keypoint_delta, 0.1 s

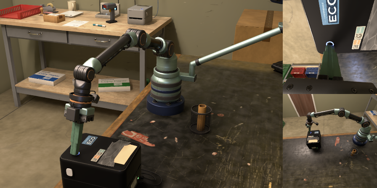R -198 580 860, -15 95 -27, 88 0 -48, 0. Camera 725, 0 42 91, 100 0 0

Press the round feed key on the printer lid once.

R500492500500501500500501500
